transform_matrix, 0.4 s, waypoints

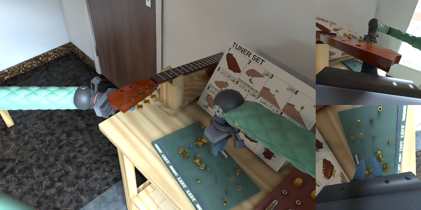R 677 -201 924, 0 0 -100, -86 50 0, 20. L 676 127 973, 6 -99 16, -100 -7 0, 0. Base. Camera 73 -295 1719, 62 33 -71, 46 -89 -1
right matrix: -0.503 -0.864 0.002 0.677 -0.864 0.503 0.002 -0.201 -0.003 0.000 -1.000 0.924; gripper: 0.020
left matrix: -0.012 -0.998 0.065 0.676 0.159 -0.066 -0.985 0.127 0.987 -0.002 0.160 0.973; gripper: 0.000
base: 0.000 0.000 0.000

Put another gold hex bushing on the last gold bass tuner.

right matrix: -0.489 -0.872 -0.001 0.682 -0.872 0.489 0.005 -0.283 -0.004 0.003 -1.000 0.867
left matrix: -0.013 -0.998 0.065 0.676 0.173 -0.066 -0.983 0.126 0.985 -0.002 0.174 0.976
